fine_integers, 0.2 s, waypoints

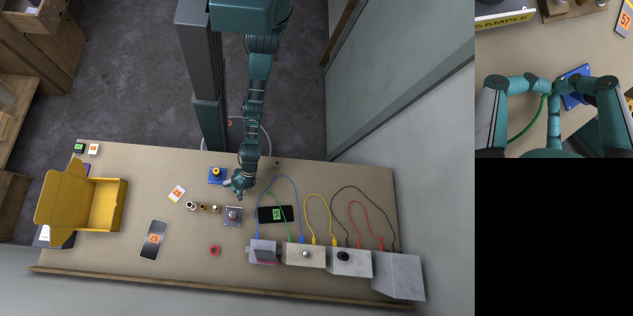R 12 -400 37, -51 -16 -84, -67 70 27, 8, tips 0 -13 136, 8 5 134, -13 7 136. Base. Camera 55 -591 1072, -2 30 -95, 99 11 1
1229,-40010,3685,10447,-23550,-808,774,0,-1272,13584,810,468,13436,-1251,722,13552,0,0,0

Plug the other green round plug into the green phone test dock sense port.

2721,-40069,4403,11459,-22627,-343,0,0,-773,13288,669,359,13377,-651,122,13052,-7,0,0
